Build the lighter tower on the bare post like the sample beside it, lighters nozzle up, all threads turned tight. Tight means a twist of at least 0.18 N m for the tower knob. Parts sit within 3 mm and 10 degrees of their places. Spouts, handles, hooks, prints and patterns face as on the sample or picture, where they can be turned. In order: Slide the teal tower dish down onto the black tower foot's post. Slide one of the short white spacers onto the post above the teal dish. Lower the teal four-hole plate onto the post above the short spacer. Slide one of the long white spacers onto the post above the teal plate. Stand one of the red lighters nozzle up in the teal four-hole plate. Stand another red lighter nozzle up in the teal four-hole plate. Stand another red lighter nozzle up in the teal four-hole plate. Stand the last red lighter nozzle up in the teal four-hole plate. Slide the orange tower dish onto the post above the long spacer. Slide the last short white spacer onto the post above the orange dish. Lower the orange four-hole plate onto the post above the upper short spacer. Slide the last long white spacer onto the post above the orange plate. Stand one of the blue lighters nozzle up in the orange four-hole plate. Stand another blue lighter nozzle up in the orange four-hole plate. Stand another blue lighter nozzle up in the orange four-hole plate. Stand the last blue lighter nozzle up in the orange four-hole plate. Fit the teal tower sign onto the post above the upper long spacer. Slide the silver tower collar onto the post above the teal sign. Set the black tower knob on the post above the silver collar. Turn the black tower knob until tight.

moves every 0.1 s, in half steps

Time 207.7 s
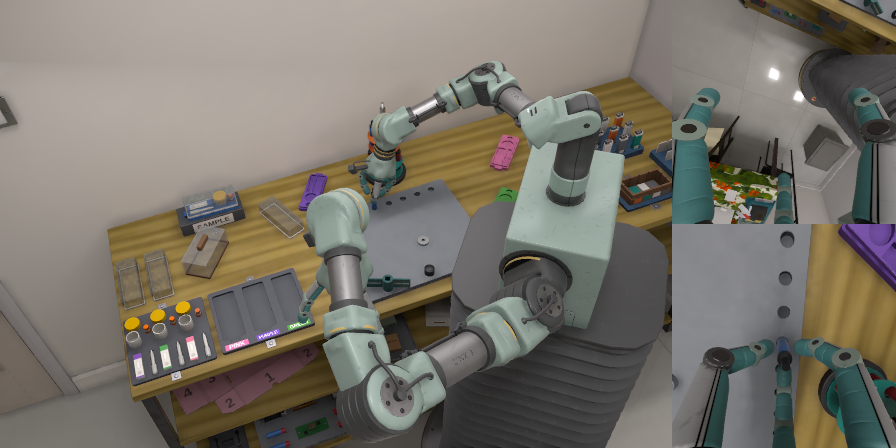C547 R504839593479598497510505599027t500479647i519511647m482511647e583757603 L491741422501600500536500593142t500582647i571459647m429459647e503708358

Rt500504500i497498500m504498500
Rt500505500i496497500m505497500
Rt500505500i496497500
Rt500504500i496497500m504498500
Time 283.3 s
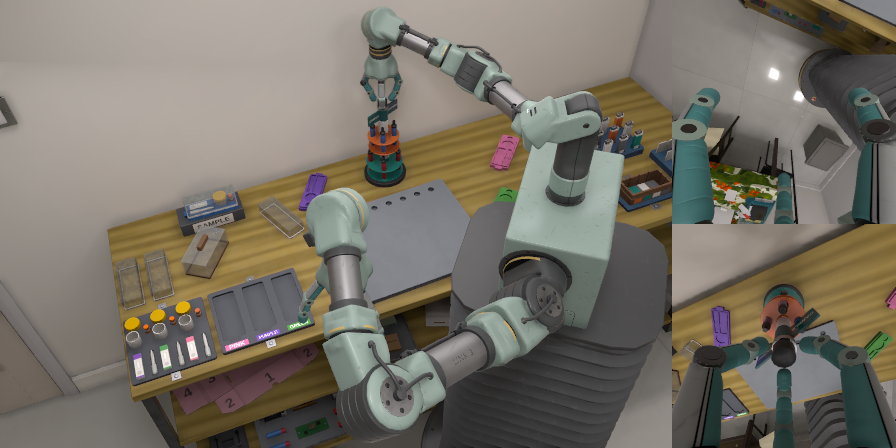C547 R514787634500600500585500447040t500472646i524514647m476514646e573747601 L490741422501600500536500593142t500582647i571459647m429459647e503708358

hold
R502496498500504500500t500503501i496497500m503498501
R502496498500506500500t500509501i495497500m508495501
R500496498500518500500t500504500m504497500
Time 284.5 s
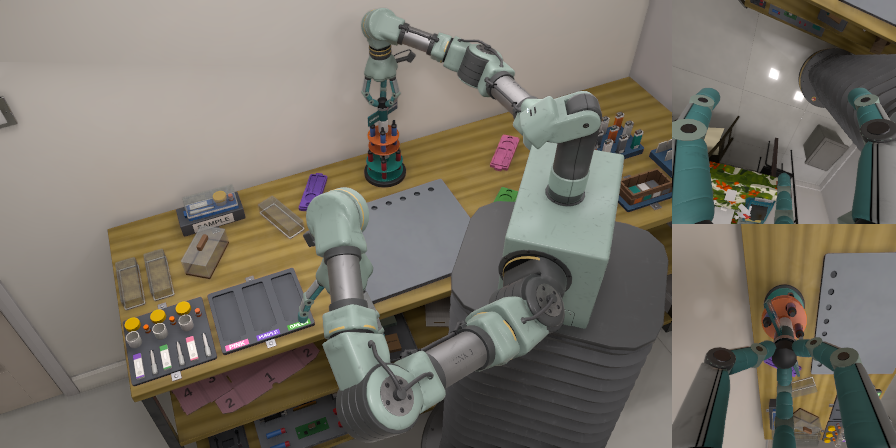C547 R513787634500600500473500404022t500481646i517509646m484510646e575743602 L491741422501600500536500593142t500582647i571459647m429459647e503708358

R502494496500628500500
R502494496500628500500
R502494496500628500500
R502494496500628502500e498478500 Le498500502
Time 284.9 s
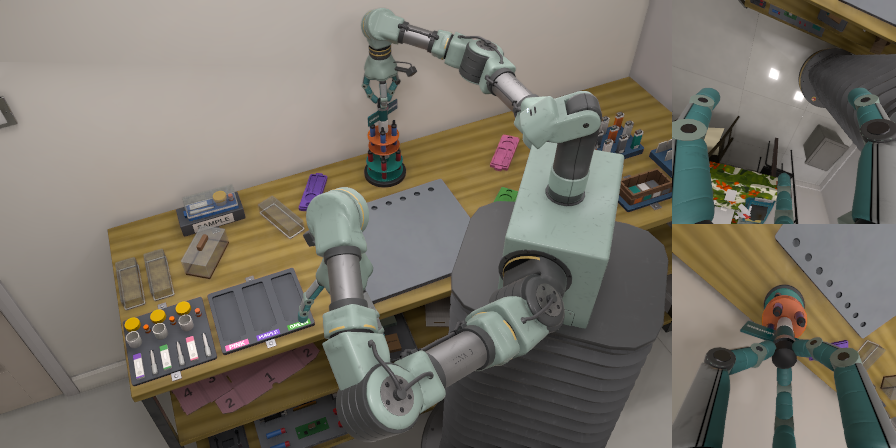C547 R513787634500600500412500453022t500481646i517509646m484510646e576740602 L490741423501600500536500593142t500582647i571459647m429459647e503708358

R502494496500628502500
R502494496500628500500
R502494496500628500500
R502494496500628500500
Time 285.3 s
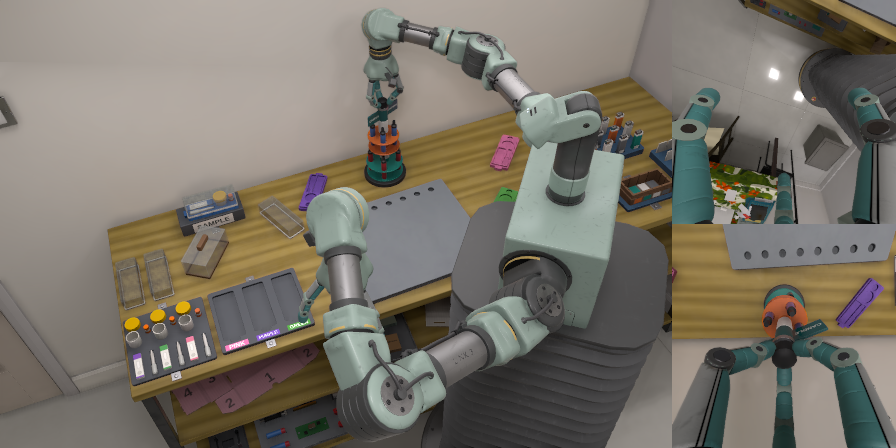C547 R513787634500600500405500531022t500481646i517509646m484510646e577736603 L491741423501600500536500593142t500582647i571459647m429459647e503708358

R502494496500628500500
R502494496500628500500
R502494498500628500500
R502494498500628500500
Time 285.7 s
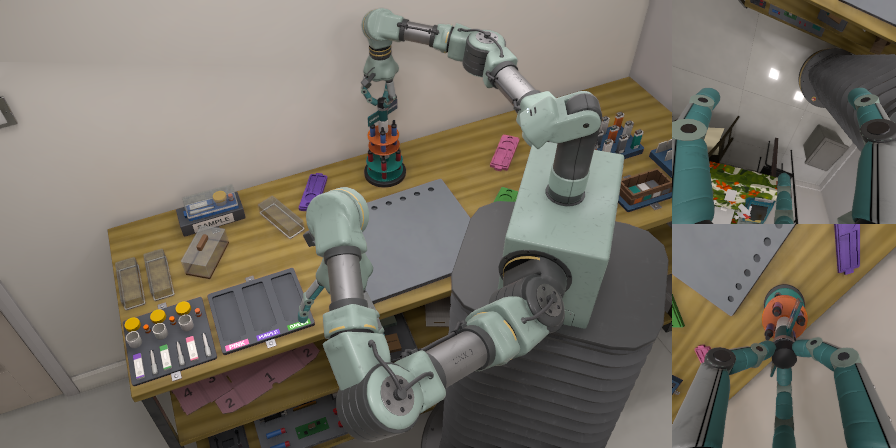C547 R513787634500600500456500590022t500481646i517509646m484510646e577734603 L491741422501600500536500593142t500582647i571459647m429459647e503708358

R502494498500630500500
R502494498500630500500
R502494498502628500500
R502494498502628500500
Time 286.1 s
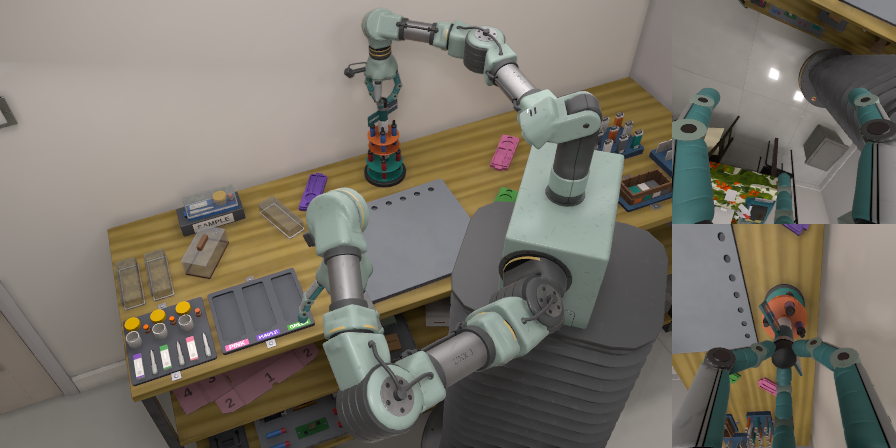C547 R513787634500600500535500594022t500481646i517509646m484509646e577731602 L490741422501600500536500593142t500582647i571459647m429459647e503708358

R502494498502620502500
R502494498500584502500t500515493i481492490m518488489
hold
R502494498500510500500
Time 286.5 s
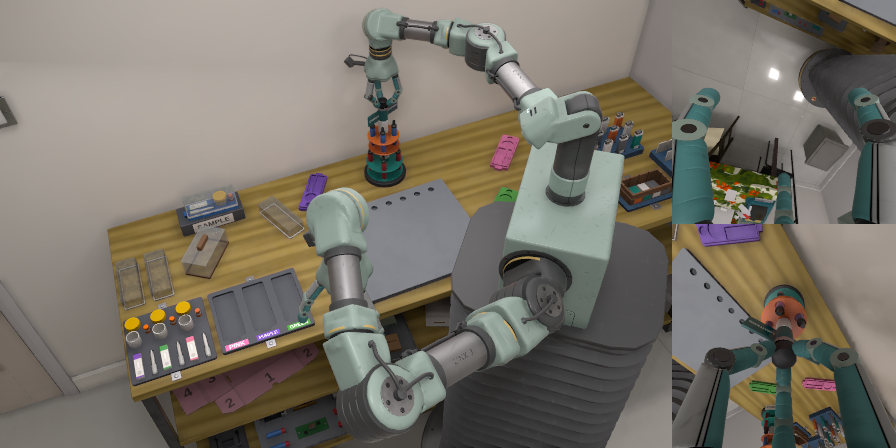C547 R513787634500600500574500568022t500481646i517509646m483509646e577730602 L490741422501600500536500593142t500582647i571459647m429459647e503708358

hold
hold
R502494498500496500500t500512495i486494493m514491492
R502494498500486500500t500504499i495498498m505497498e490496495
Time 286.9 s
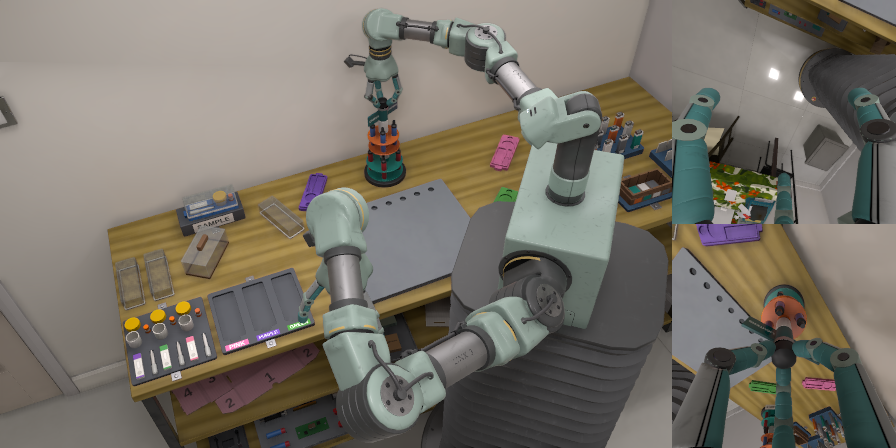C547 R513787634500600500573500569022t500481646i517510646m483509646e577730602 L490741422501600500536500593142t500582647i571459647m429459647e503708358

R502494498500450500500t500499500i501500500m499500500
R502494496500412500500t500498500i502501500m499501500
R502496496500386500500t500497500i503501500m498502500
R504498498500380500500t500496500i504501500m498503500
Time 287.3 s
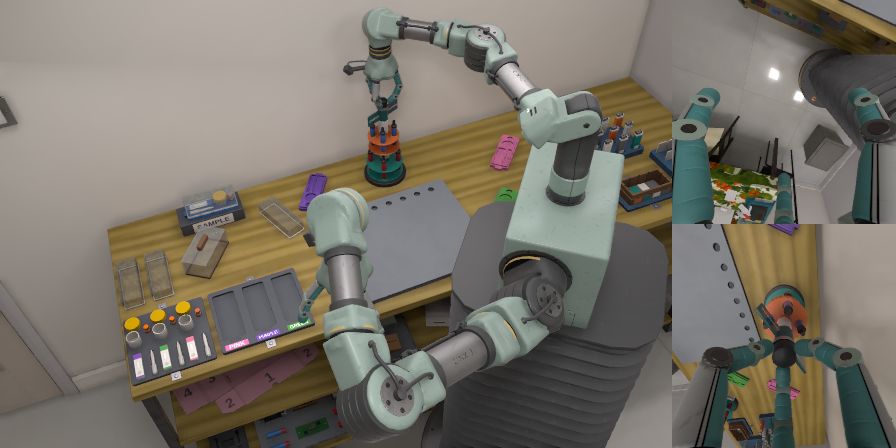C547 R513787634500600500527500596028t500478646i519511646m480510647e577730602 L491741422501600500536500593142t500582647i571459647m429459647e503708358

R504498498500378500500t500495500i505503500m495504500
R502498498500378500500t500496500m496503500
R502498498500376500500t500497500
R502498498500378500500
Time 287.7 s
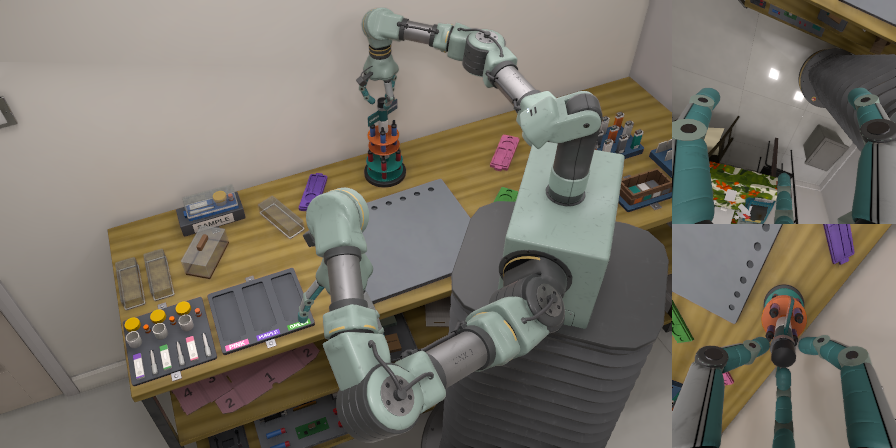C547 R513787634500600500452500588038t500473646i523514646m476513647e577734603 L490741422501600500536500593142t500582647i571459647m429459647e503708358

R502498496500378500500
R502496496502378500500i501500501
R502498496500376500500
R502496498500376500500e492510495
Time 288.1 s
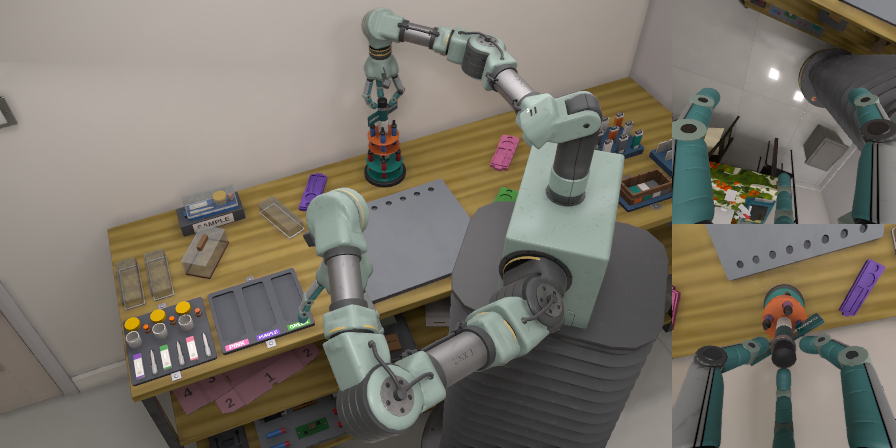C547 R513787634500600500405500530040t500472646i525514647m476514647e577737603 L491741422501600500536500593142t500582647i571459647m429459647e503708358

R502498498500378500500
R502496498500378500500
R502498496500378500500
R502496498500376500500
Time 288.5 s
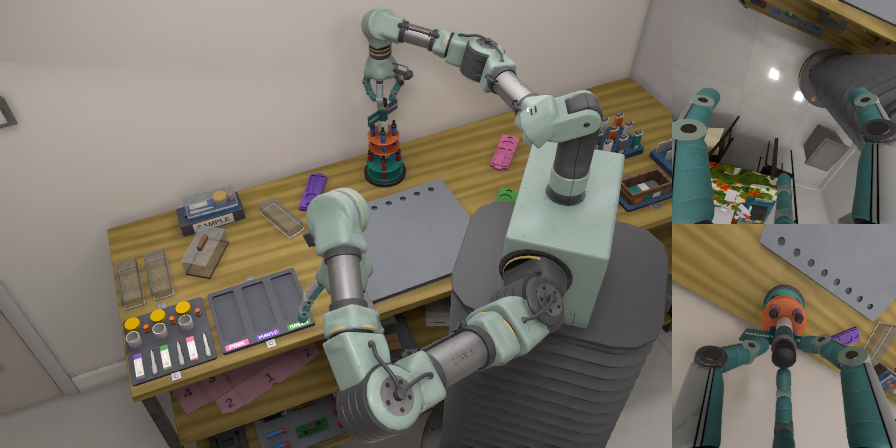C547 R513787634500600500411500455040t500472646i525514647m476514647e576739603 L490741422501600500536500593142t500582647i571459647m429459647e503708358

R502498498500378500500
R502498498500378500500
R502498496500378500500
R502496498500376500500
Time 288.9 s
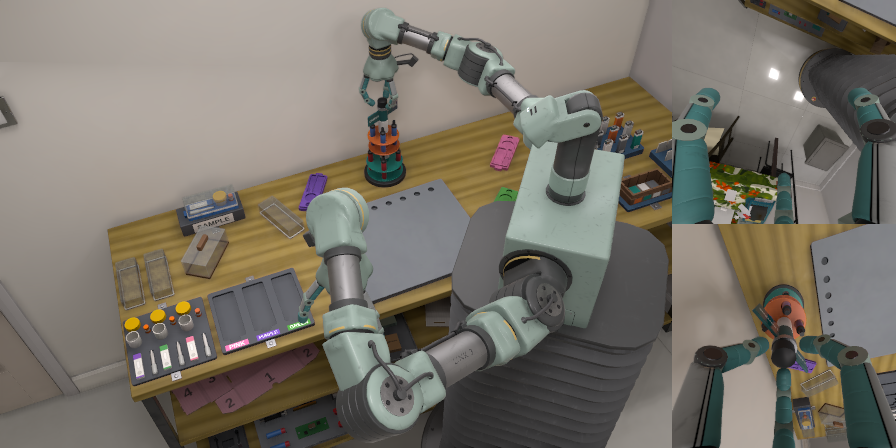C547 R513787634500600500468500405040t500472646i525514647m476514647e575741602 L490741422501600500536500593142t500582647i571459647m429459647e503708358

R502496498502376500500
R502496498502378500500
R502496496500378500500
R502496496500378500500
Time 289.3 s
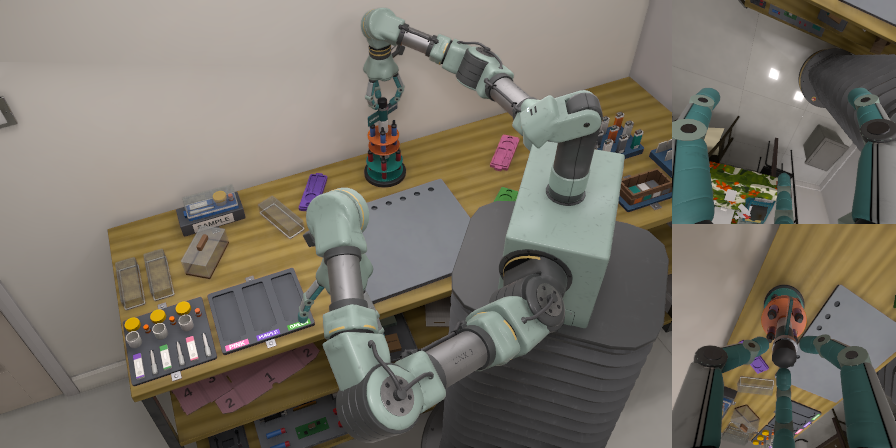C547 R513787634500600500543500410040t500472646i525514647m476514647e574744602 L491741422501600500536500593142t500582647i571459647m429459647e503708358

R502498496500378500500
R502498498500384500500
R504496498500420500500
R504496498
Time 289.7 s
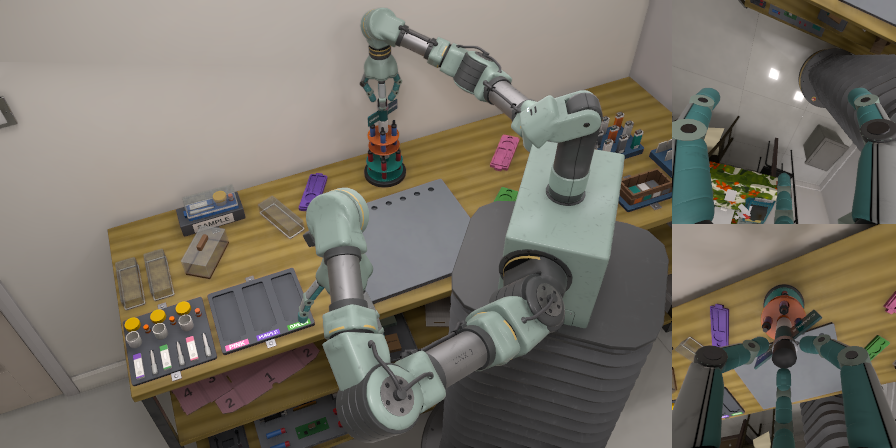C547 R513787634500600500588500452040t500472646i525514647m476514647e573747601 L490741422501600500536500593142t500582647i571459647m429459647e503708358

R504496498500490500500
hold
hold
R500496496500502502500t500504500i495498500m504498500
R500496496500506502500t500505500i495497500m505498500
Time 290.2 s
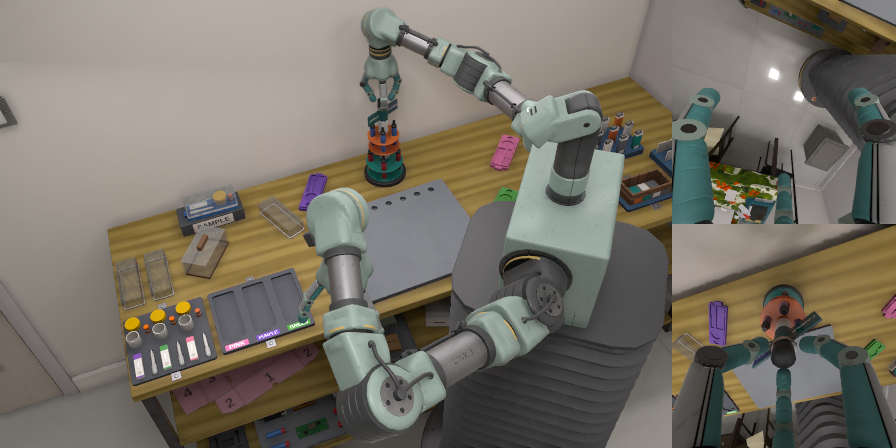C547 R513787634500600500589500454038t500473646i524514647m476513647e573747601 L490741422501600500536500593142t500582647i571459647m429459647e503708358

R502498496500518500500t500505500i495497500m505498500
R502498496500534500500t500505500i495497500m505497500
R502498496500564500500t500502500i498499500m502499500
R502496498500592500500t500506498i491495496m509495496
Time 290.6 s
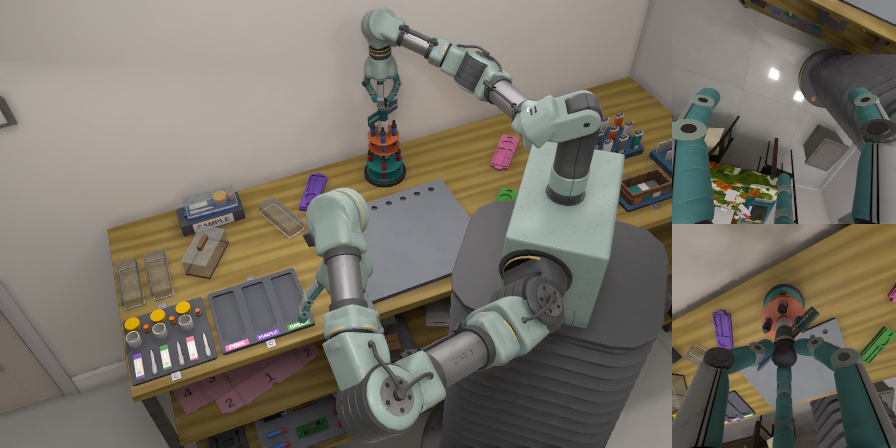C547 R513787634500600500578500437026t500479647i519511647m482511647e574746601 L490741422501600500536500593142t500582647i571459647m429459647e503708358

R502496498500610500500t500511495i483491491m515491492
R502498496500614500500t500510495i485493492m512492493
R502496496500616500500t500510495i484493492m513492493
R502496496500616500500
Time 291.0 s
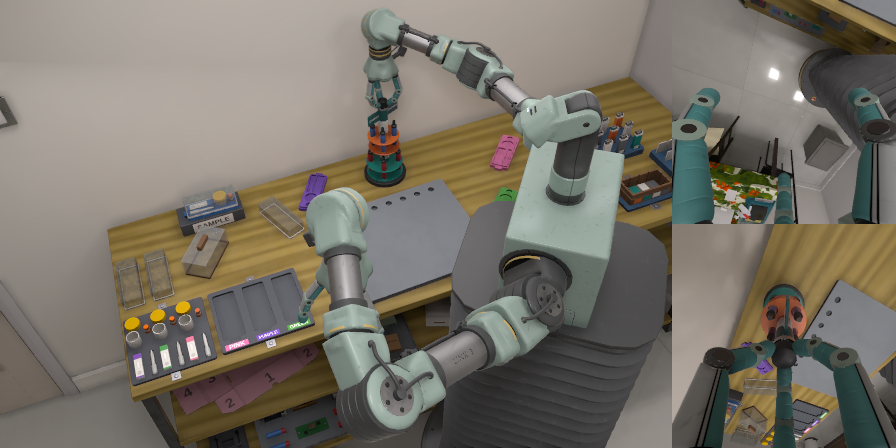C547 R513787634500600500519500402022t500480646i517509646m484510646e575744602 L490741422501600500536500593142t500582647i571459647m429459647e503708358

R502496496500616500500t500511495i484493492m514492492
R502498496500616500500i483492491m514491492
R502498496500616500500
R502498496500614500500t500512495m515491492
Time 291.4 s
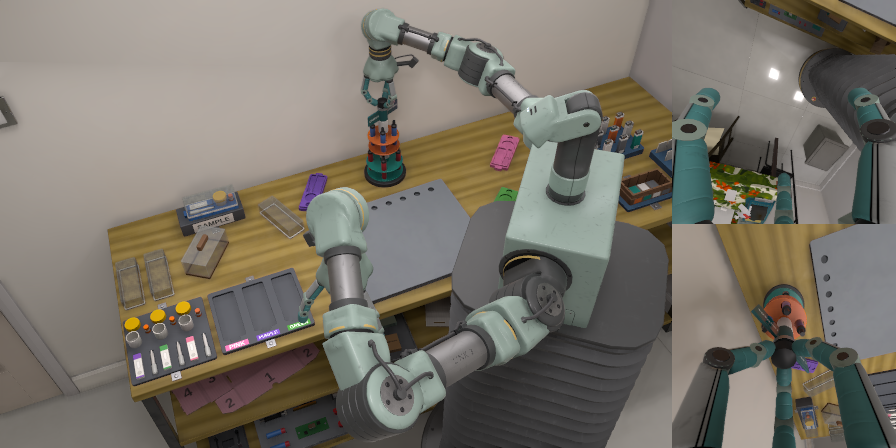C547 R513788634500600500448500414022t500480646i517509646m484509646e576742602 L491741422501600500536500593142t500582647i571459647m429459647e503708358

R502498496500600500500
R502498496500578500500
R502498496500548500500t500514494i481492490m517490490
Rt500516492i478490488m519488488
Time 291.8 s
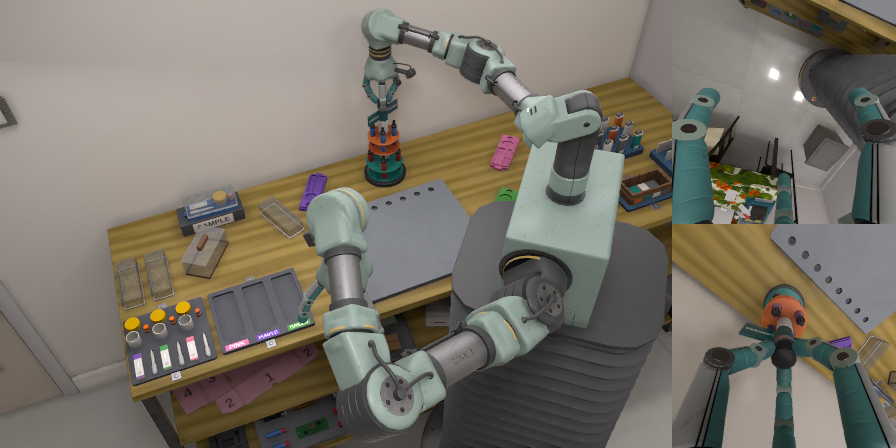C547 R513788634500600500414500449022t500481646i517509646m484509646e576740603 L490741422501600500536500593142t500582647i571459647m429459647e503708358

Rt500517491i476489486m521487486
Rm521487487
Ri477489487
R502498496500506500500
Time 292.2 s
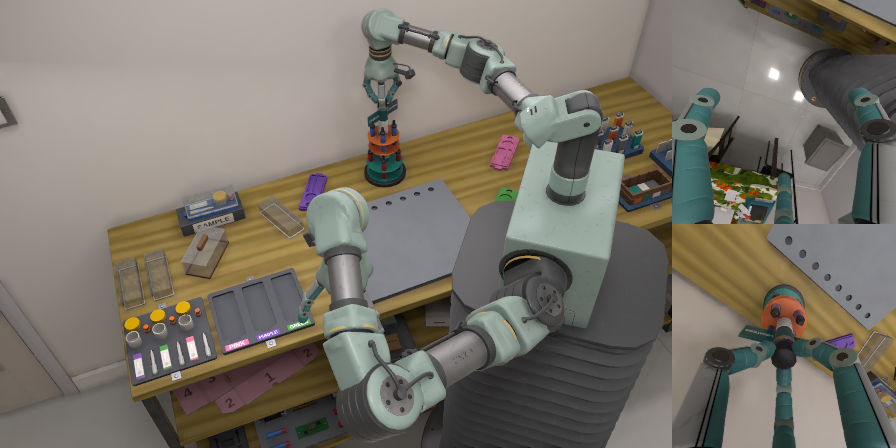C547 R513788634500600500411500454021t500481645i517509646m484509645e576740603 L491741422501600500536500593142t500582647i571459647m429459647e503708358

R502498498500534500500
R502498498500568500500
R502498498500592500500
R502498498500594500500
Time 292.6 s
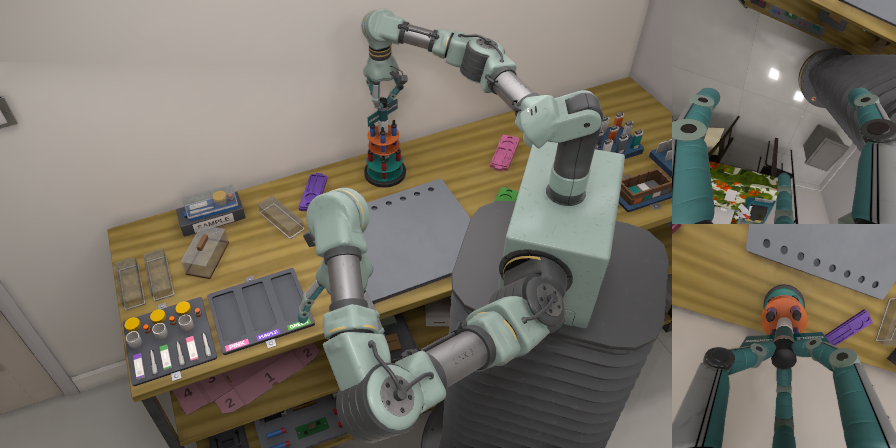C547 R513788634500600500401500486021t500481645i517509646m484509645e576739603 L491741422501600500536500593142t500582647i571459647m429459647e503708358

R502498498500564500500
R502496498500532500500t500515493i478491488m519488488
Rt500513494i480492490m517489490
Rt500515493i478491488m519487489
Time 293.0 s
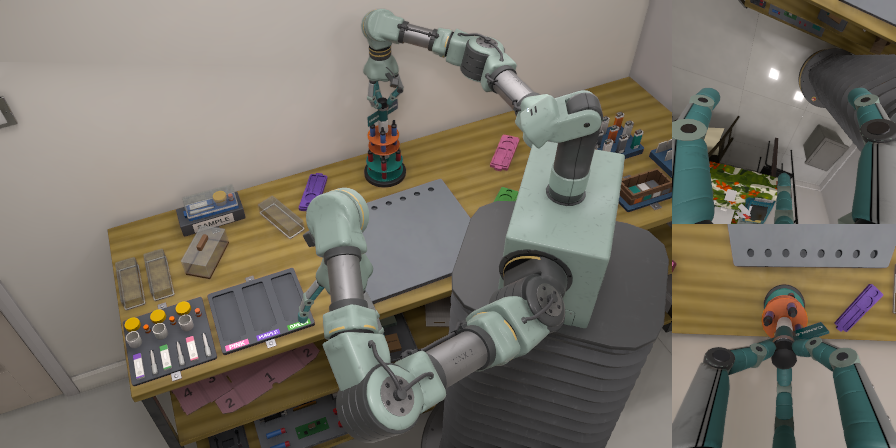C547 R513788634500600500401500515022t500481645i517509646m484510645e576738603 L490741422501600500536500593142t500582647i571459647m429459647e503708358

Rt500517492i476490486m521486487
R502498498500504500500
R502498498500534500500
R502498498500568500500t500516492m520486487e496486498 Le498500506
R502498498500592500500
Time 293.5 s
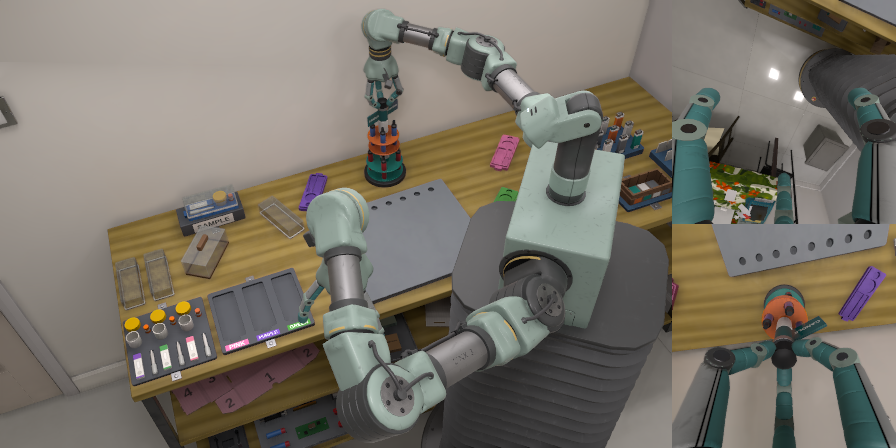C547 R513788634500600500408500540022t500481645i517509646m484510645e576737603 L491741422501600500536500593142t500582647i571459647m429459647e503708358

R502498498500594500500i477491487
R502498498500566500500
hold
hold
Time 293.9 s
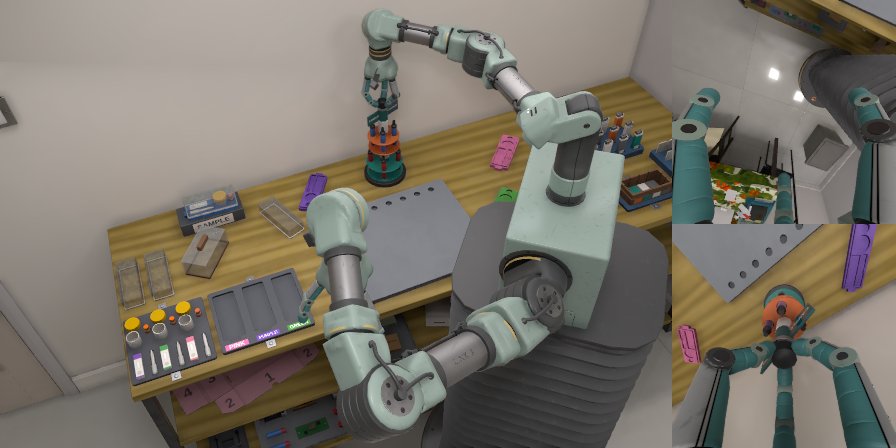C547 R513788634500600500428500570022t500481645i518508646m485510645e576735603 L491741422501600500536500593142t500582647i571459647m429459647e503708358

Ri476493487m518485488
hold
R502498496502506500500
R502498496502536500500
R502496496500570500500
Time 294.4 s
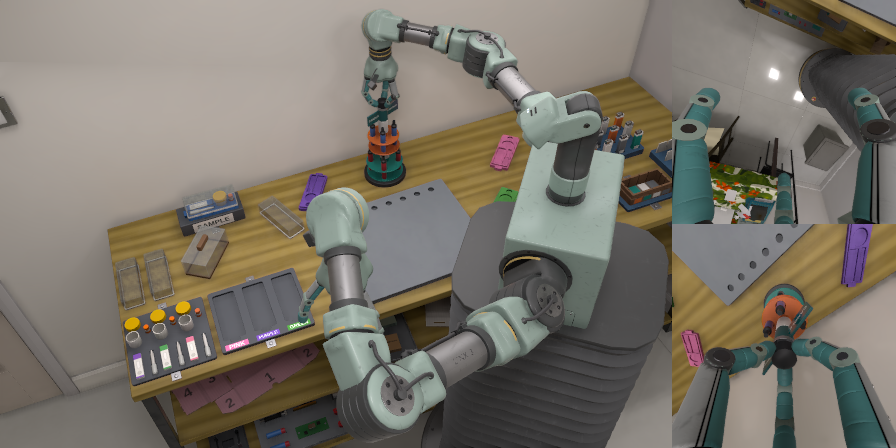C547 R514788634500600500437500578022t500481645i518508646m485510645e577735603 L490741422501600500536500593142t500582647i571459647m429459647e503708358

R502496496500594502500
R502496496500594502500i475493487m518484488
R502498496500566502500
Ri473496486m516481487
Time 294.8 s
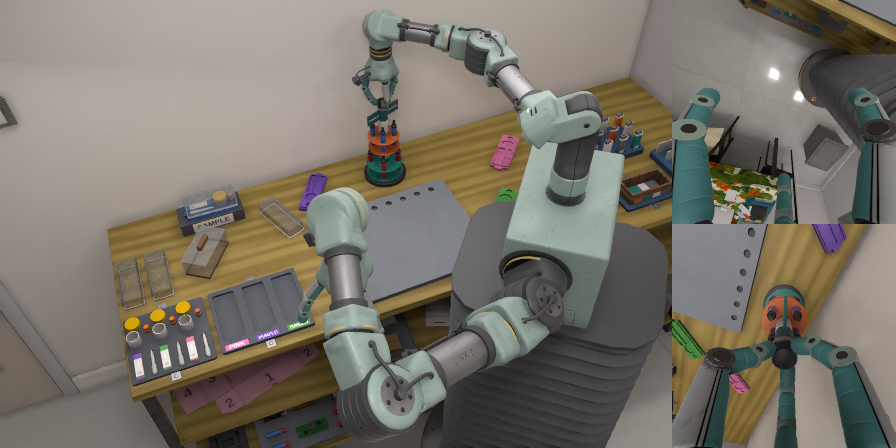C547 R513788634500600500482500598022t500482645i518506646m486513645e577733603 L491741422501600500536500593142t500582647i571459647m429459647e503708358

R502496498500510500500i473497486m515479487
hold
Ri473498487m514478488
R502498498500504500500
R502498498500516500500
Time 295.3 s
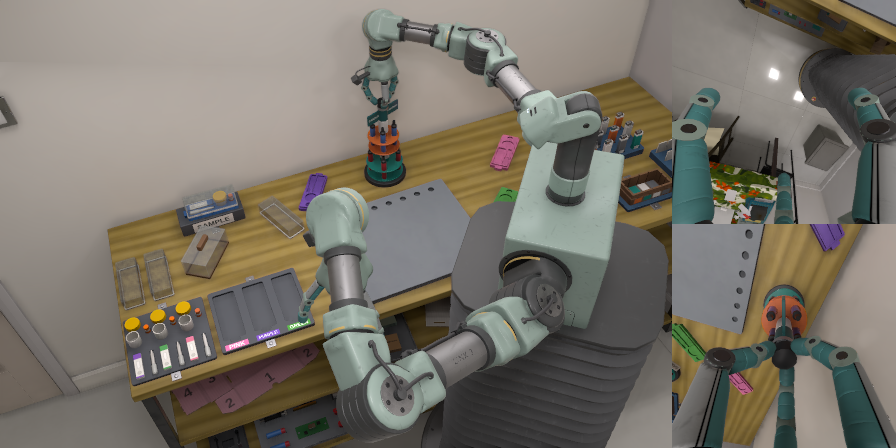C547 R513788634500600500483500599022t500481645i518507646m486512645e577733603 L490741422501600500536500593142t500582647i571459647m429459647e503708358

R504498496500532500500i473499486m514478487
R502496496500544500500
R502496496500546500500
R502496496500532500500i473500487m514476487
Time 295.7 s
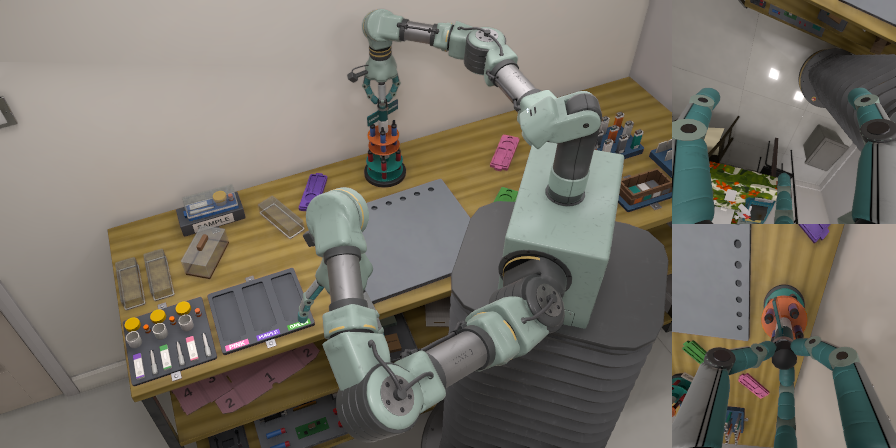C547 R513788634500600500505500600021t500481645i518507646m486513645e577732603 L490741422501600500536500593142t500582647i571459647m429459647e503708358

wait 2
Rt501516492i472500487m513475487
hold
R504496496500500500500t501512494i479497490m513482490
R504496496500488500500t500504499i493500498m504494498
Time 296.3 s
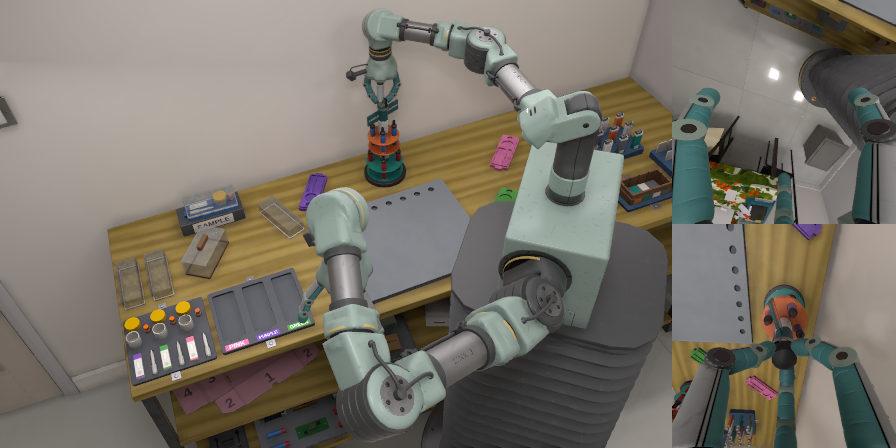C547 R513788634500600500511500599021t500482645i517507646m486512645e577732603 L490741422501600500536500593142t500582647i571459647m429459647e503708358

R504496496500472500500t500499500i500501500m499500500
R502496496500460500500t500498500i501501500m498501500
R502496498500458500500t500497500i502501500m497501500
R502494498500464500500t500496500i503501500m497501500
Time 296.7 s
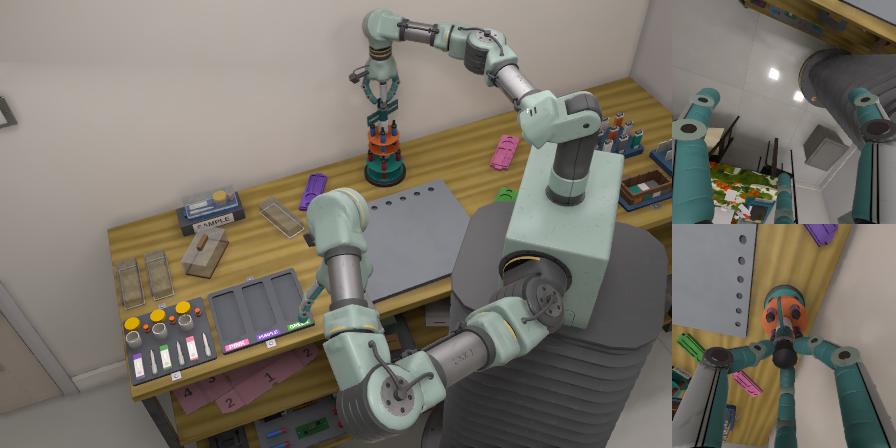C547 R514788634500600500490500600027t500479646i520509647m484514646e577733603 L491741422501600500536500593142t500582647i571459647m429459647e503708358

R502484498502472500500t500487500i511508499m488504500
R502460498t500480501i517512500m481508501
R504434498t500474501i521515500m476511501
R510412499t500480500i517511500m481509500
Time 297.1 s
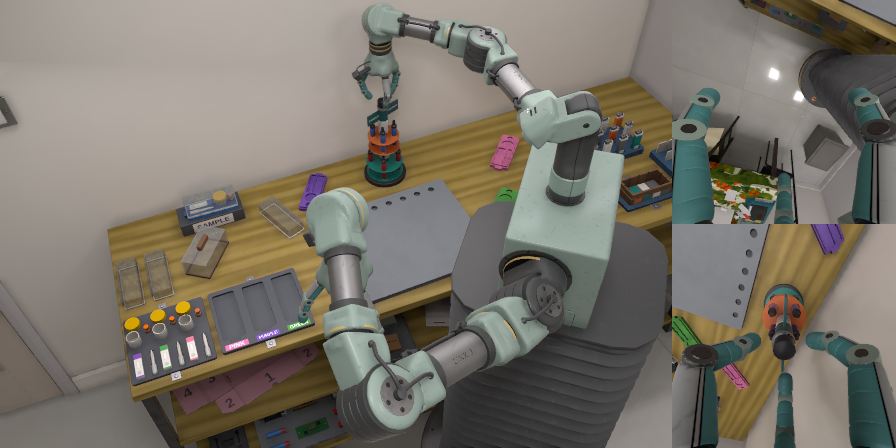C547 R514782634500600500478500598065t500458647i535520647m466521647e577731602 L490741422501600500536500593142t500582647i571459647m429459647e503708358

R520406501m488505500
R549422514t500496500i505503500
R580448524
R610476534
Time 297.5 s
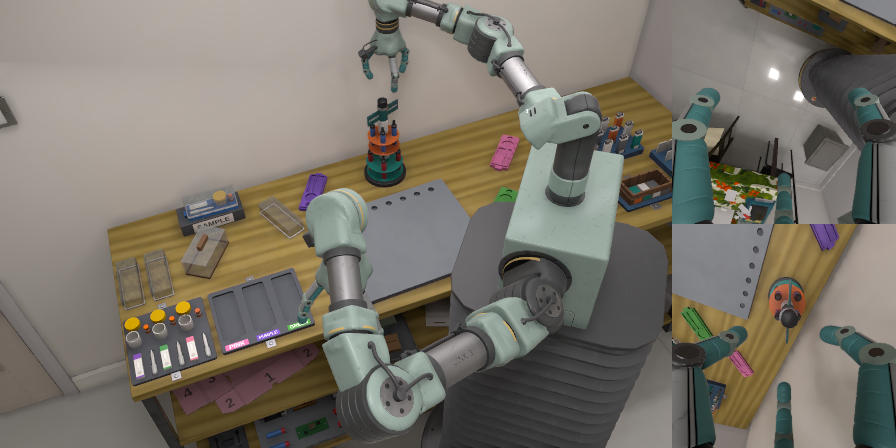C547 R521768636500600501478499598089t500447647i546526647m455526647e582724603 L490742422501600500536500593142t500582647i571459647m429459647e503708358

R622490539
R623498541498500500500
R616498536
R592498527
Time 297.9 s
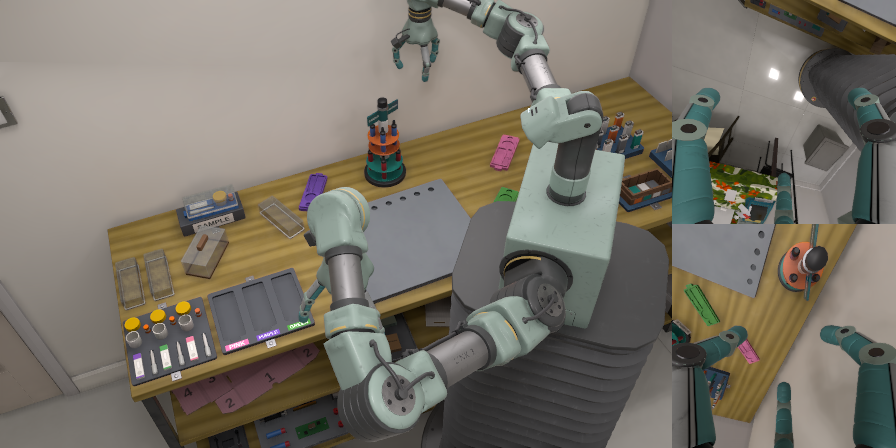C547 R542767644499600500478500598089t500447647i546526647m455526647e600726607 L491741423501600500536500593142t500582647i571459647m429459647e503708358

R569496519
R537496509
hold
hold
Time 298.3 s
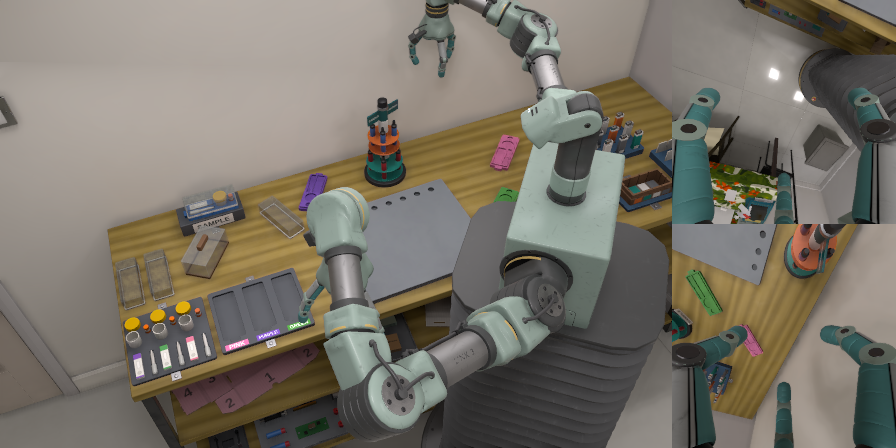C547 R551767647500600500478500598089t500447647i546526647m455526647e607728607 L491741422501600500536500593142t500582647i571459647m429459647e503708358

hold
hold
hold
hold
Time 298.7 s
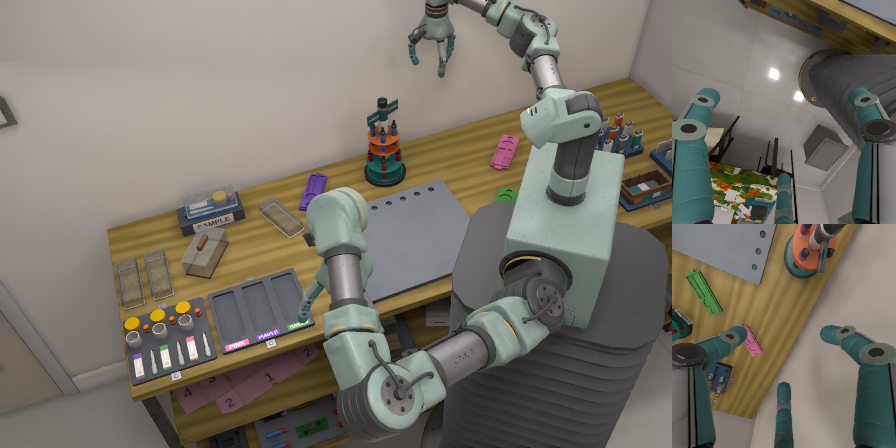C547 R551767647500600500478500598089t500447647i546526647m455526647e606728607 L490741423501600500536500593142t500582647i571459647m429459647e503708358

hold
R502496498
hold
hold
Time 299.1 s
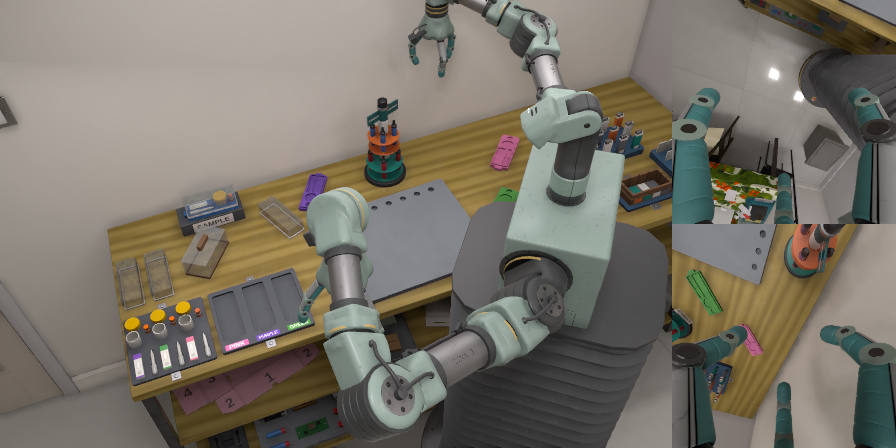C547 R551767647500600500478500598089t500447647i546526647m455526647e606727607 L491741422501600500536500593142t500582647i571459647m429459647e503708358

done
